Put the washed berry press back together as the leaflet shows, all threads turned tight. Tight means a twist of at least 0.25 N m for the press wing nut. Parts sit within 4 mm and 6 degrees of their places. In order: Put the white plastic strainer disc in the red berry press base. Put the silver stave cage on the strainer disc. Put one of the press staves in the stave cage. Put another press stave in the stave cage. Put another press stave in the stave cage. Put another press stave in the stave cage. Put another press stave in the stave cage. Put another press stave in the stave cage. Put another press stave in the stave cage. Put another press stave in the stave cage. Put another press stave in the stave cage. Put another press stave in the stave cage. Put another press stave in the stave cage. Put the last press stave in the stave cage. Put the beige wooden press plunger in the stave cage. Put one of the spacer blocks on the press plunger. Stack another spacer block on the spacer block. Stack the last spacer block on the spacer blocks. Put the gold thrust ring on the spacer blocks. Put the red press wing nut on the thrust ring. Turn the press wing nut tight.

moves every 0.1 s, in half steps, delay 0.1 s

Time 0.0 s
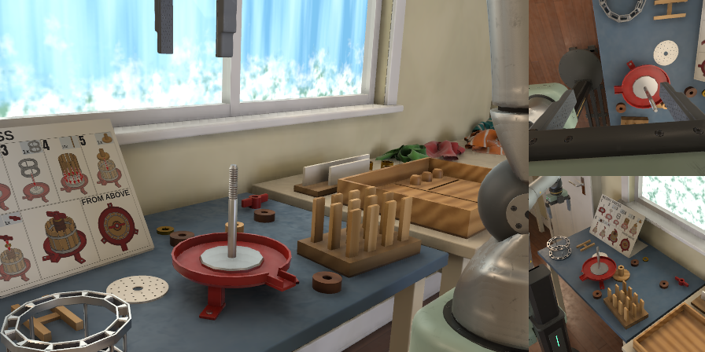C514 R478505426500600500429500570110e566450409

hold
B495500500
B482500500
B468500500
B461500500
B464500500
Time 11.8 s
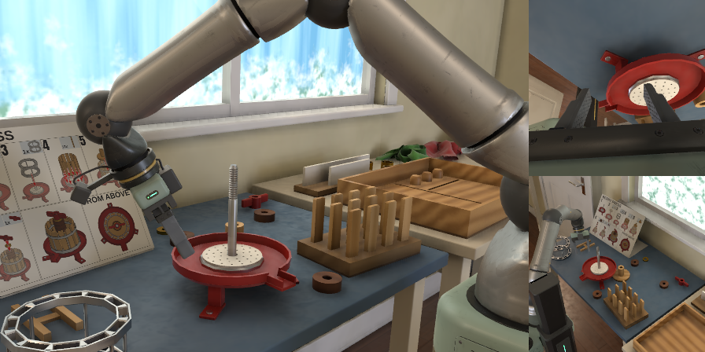C514 R469578447542589515468499595053e523482431

R423486400492544538500e509488482
R424490404498544538500e507488471
R432502414499542537500
R444512432501538533500
R464522459503530526500
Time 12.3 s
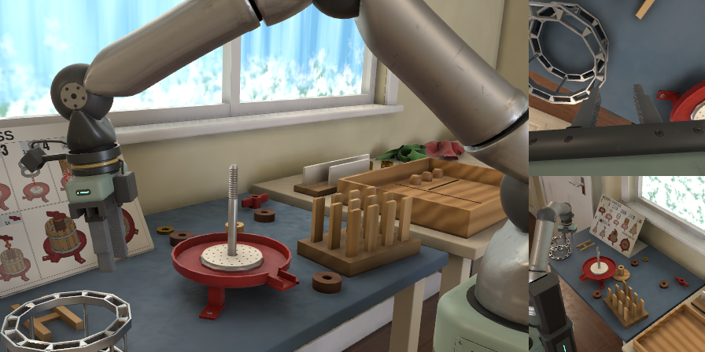C514 R450576421512599499509500600042e524479424

R483528483502520519500
R495520497
R500508500500502503500
hold
hold
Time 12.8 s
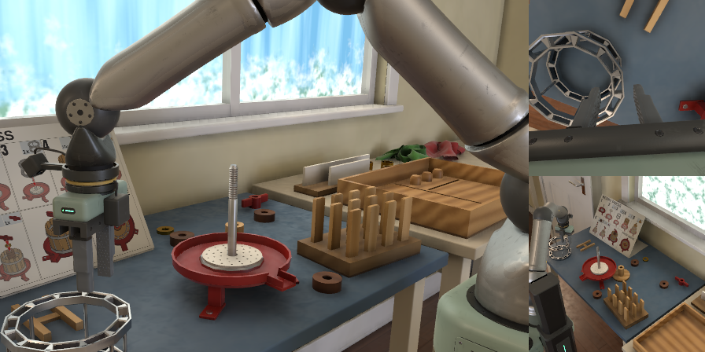C514 R446581417500600500522500598042e525478421

R500500500
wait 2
R498518501
R498534501
R498534501501502502500
R500526500
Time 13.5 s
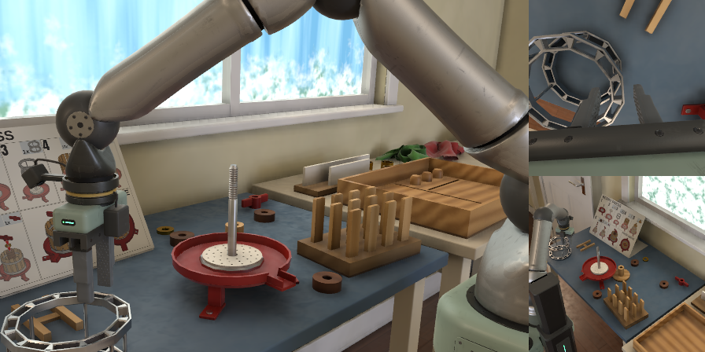C514 R446585418500600500522500598042e524480421

R500516500500500500500
hold
hold
R500498500500500500460
R500500500500500500460
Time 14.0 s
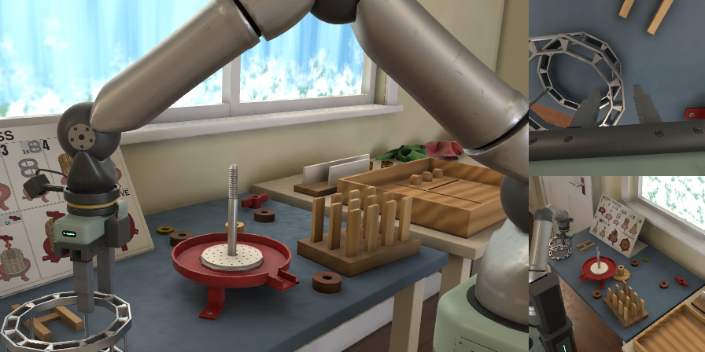C514 R446588418500600500522500597042e522481421

R500500500500500500462
hold
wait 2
R503490503
R506476508500502500500
R519450523500504500500
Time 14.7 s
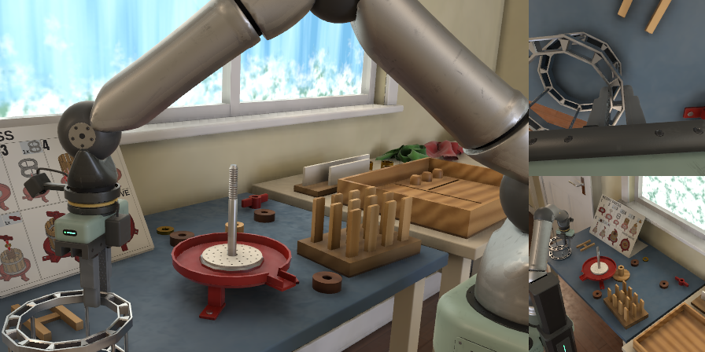C514 R446587418500600501523499597017e523481420

R532428539496506501500
R541412554496510501500
R549408563497512503500
R553408568498512501500
R553416568497510500500
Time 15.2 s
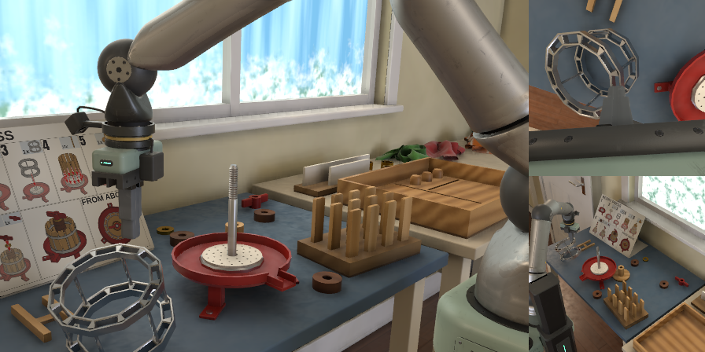C514 R457566432499600499530501595000e536469424

R540440552499508498500
R520474525
R503496503
hold
hold
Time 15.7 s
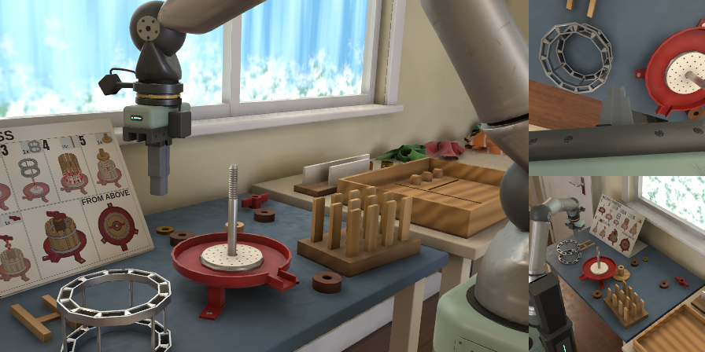C514 R463555441500600499535501594000e546462427

R491502489498500494500
R483506476496498488540
R473522460494498479540
R466538453491498474540
R464560449489496468540
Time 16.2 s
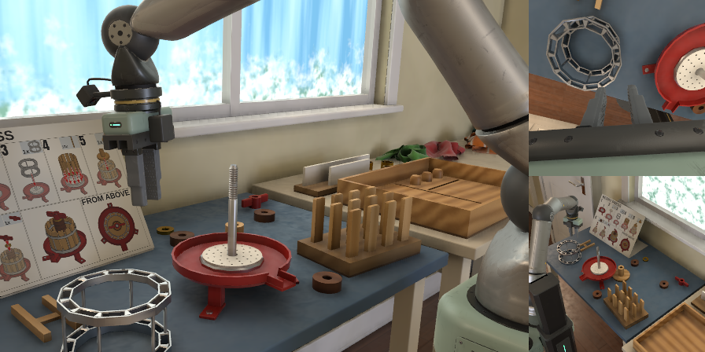C514 R459558434511599495534501594039e539467427

R469574453488496466536
R474578459489498468500
R481572467490498472500
R485554476492498478500
R490534485496498485500
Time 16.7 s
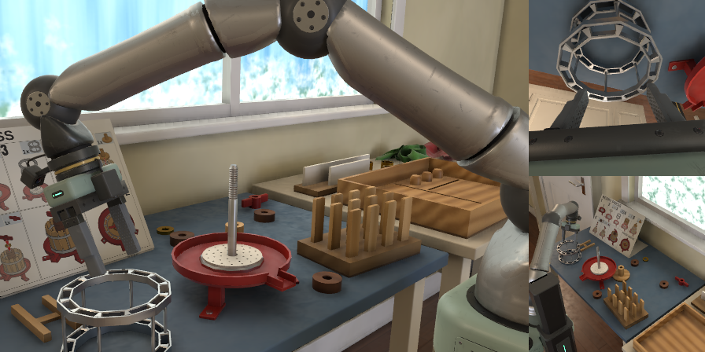C514 R452577423541590487531500595076e515492426

R496516493
hold
hold
hold
hold
R504518499
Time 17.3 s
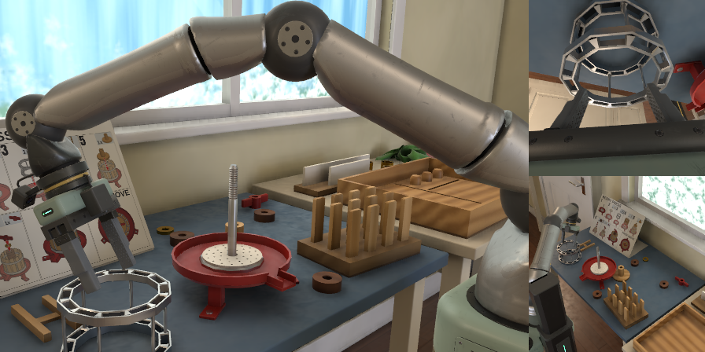C514 R451580421544588486531500595076e510499426

R507536499499502498500
R509538498
R506530498498500501534
R503516497
R502506499500500500500
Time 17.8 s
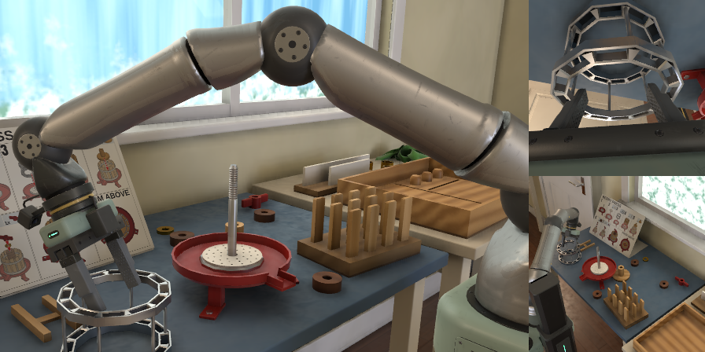C514 R453588421545588485531501595093e509501426

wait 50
R500500500
R500492500
R500482500
R500472500
R500472500
hold
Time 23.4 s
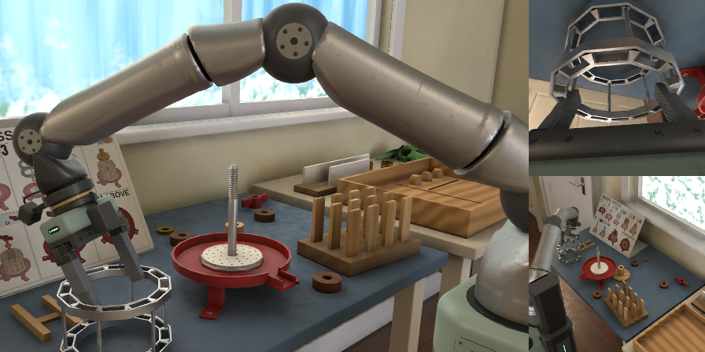C514 R453586421545588485531501595097e510499426

R500492500
hold
hold
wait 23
R498480501
R500456503500502500500
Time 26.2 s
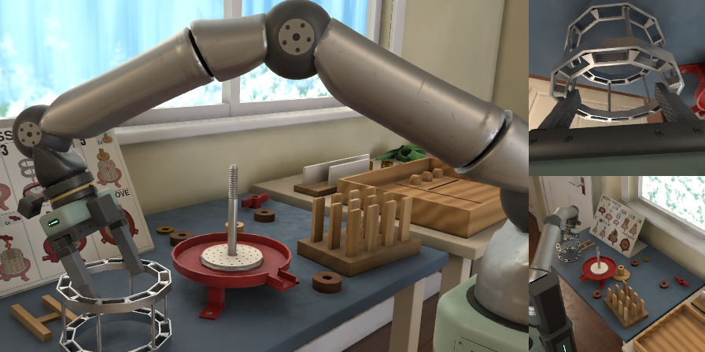C514 R453584421545588485531500595097e511499426

R505426506500506500500
R511406514500508500500
R517394527500508500500
R524394539500510500500
R535402552500510500500
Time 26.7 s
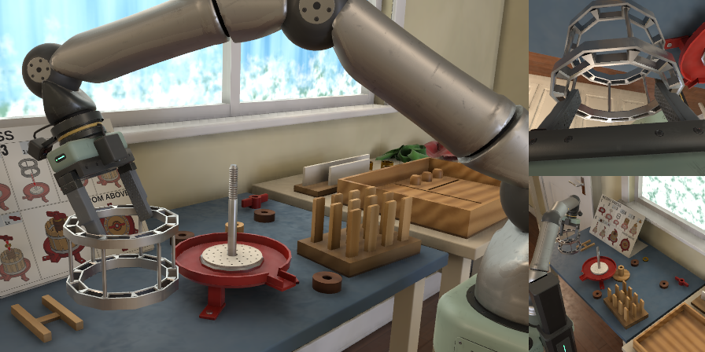C514 R455561425543588482537501593097e517489427

R543410563500510500500
R547418570500510500500
R549424576499508498500e545462533
R550426578499508498500e543468534
R550426578500510500500
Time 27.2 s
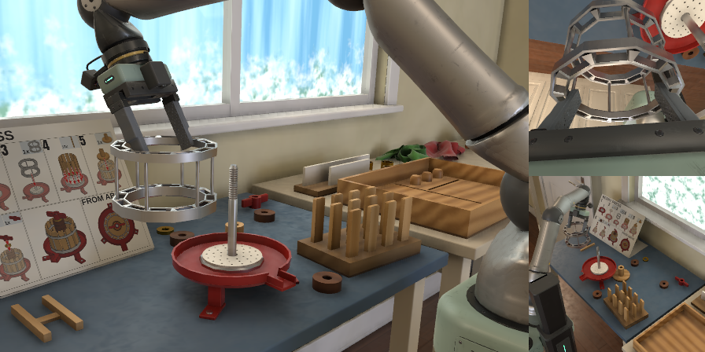C514 R468538444542588478545501589097e529476434

R553432578502510499500
R556442584502512499500
R558468587500514500500
R560498586500516500500
R547544570500518500500
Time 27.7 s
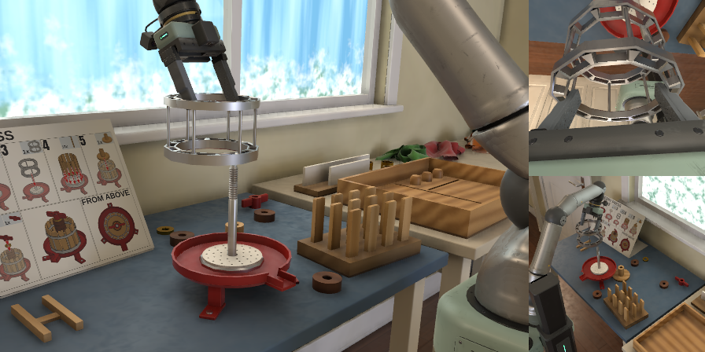C514 R483525467539588473556501583097e540469442

R532582549500516500500
R517602527500514497500
R507608512500512497500
R504610505500510500500
R501602502500508500500
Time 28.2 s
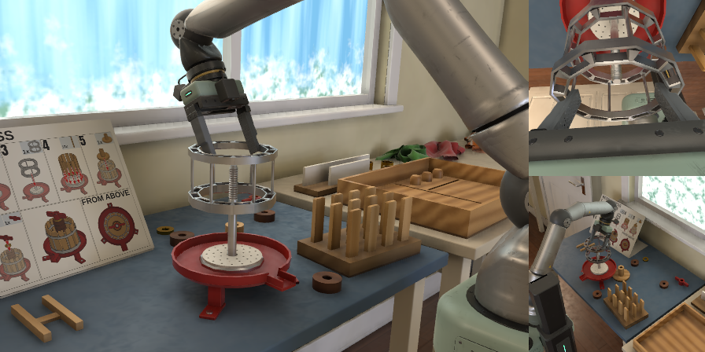C514 R489551477535588468567500574097e541471447

R500576500500506500500e484522518
R499550498500504500500e491516515
R502522499
hold
hold
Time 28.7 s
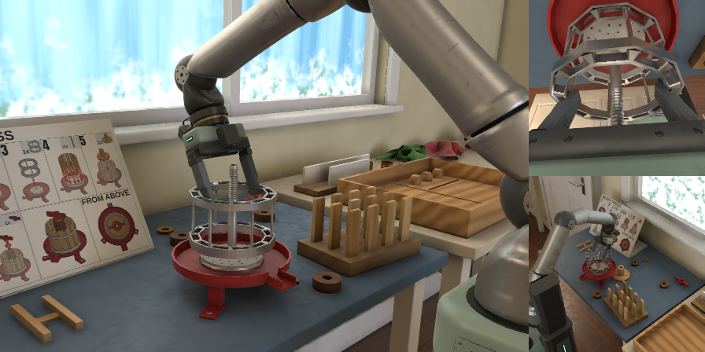C514 R490567477533588467570500571097e537475451

hold
hold
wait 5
R500510500
R500524500
R500528500499500498500
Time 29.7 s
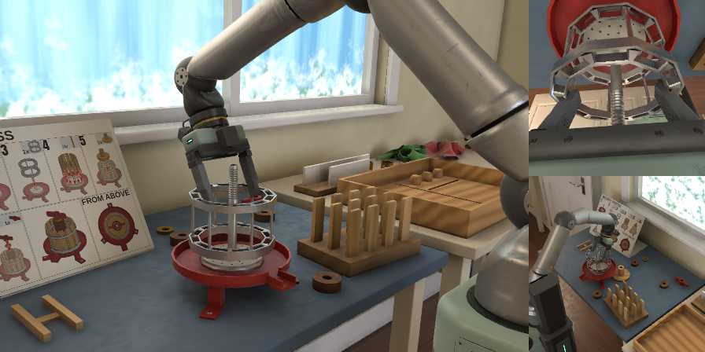C514 R490569477533588467570500571097e537476451

R502526499
R501522502
R501516502
R500508500
hold
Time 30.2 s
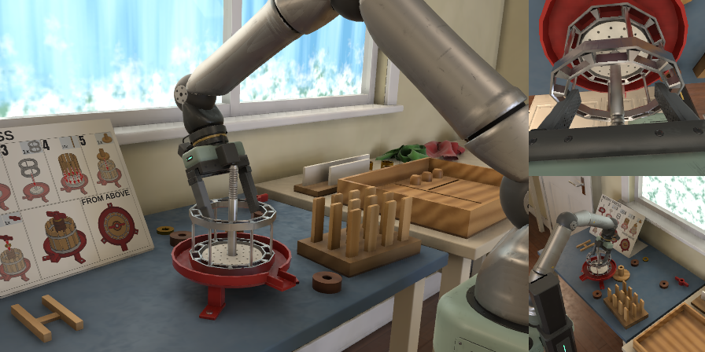C514 R490575477534588466570501571097e535479452

R500500500
hold
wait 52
R500500500502500499481
hold
hold
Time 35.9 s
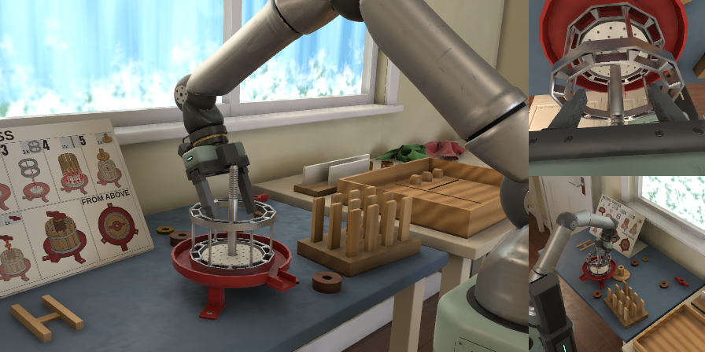C514 R490575477534588467570500571078e535479452

R497492503
R492478509
R489470514500498500500
R488470517501492502500
R487462529504482505500
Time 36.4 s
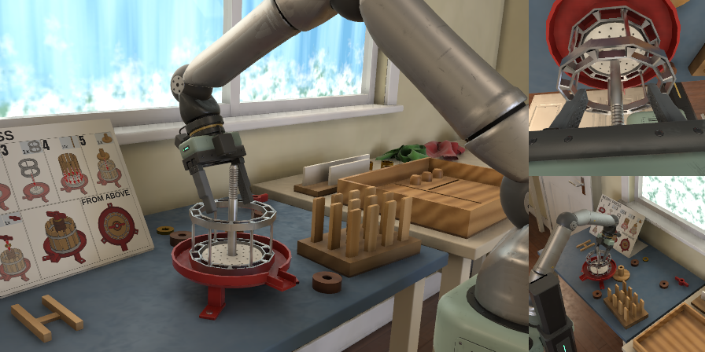C514 R488570479534588468569500572078e535479453

R483444545506470508500
R488436561507456512500
R503440573508446516460
R526454577508444519460
R552474576507444518460
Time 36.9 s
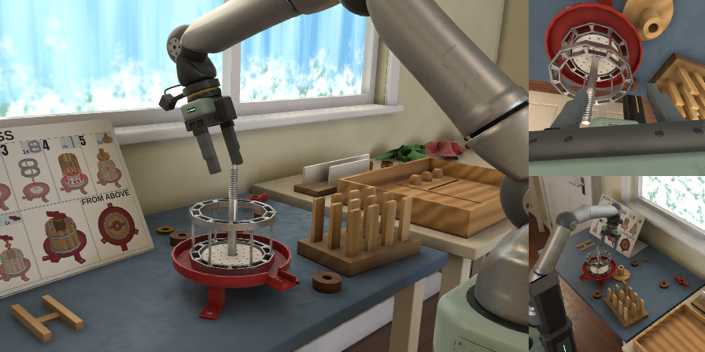C514 R486555495532594486536501593060e537477453

R574498569504444517483
R589516562502446519500
R596528551501450517500
R598534538498450517500
R599540523497450518500
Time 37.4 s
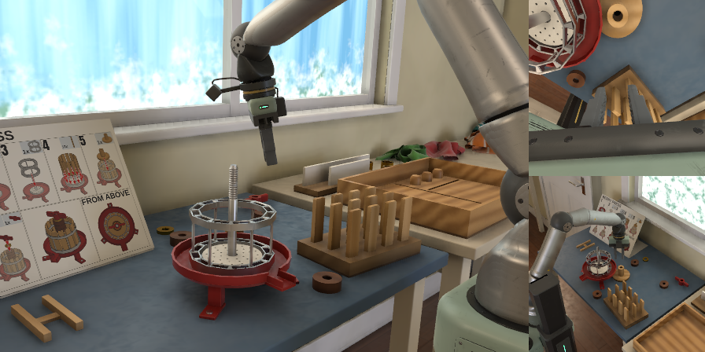C514 R508558512518598502486501599028e555465453

R600544509495450517500
R596546497496452514500e566476498
R588546488493454514500
R570536484493464511500
R547526488495476507500
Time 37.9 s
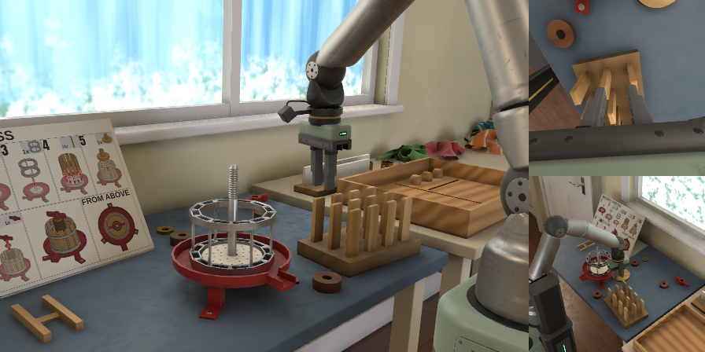C514 R535571513503600501444501583028e573458453

R525514493498486504500
R510506497
hold
hold
hold
R502518499
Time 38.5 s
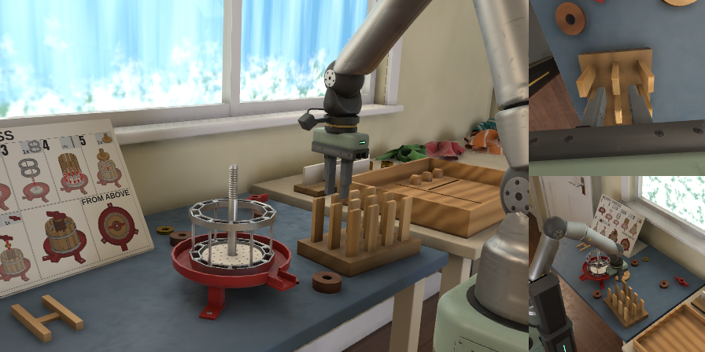C514 R539573511500600500436500577028e577457453

R503538497500502500500
R502540499
R502532499500500500472
R500520500
hold
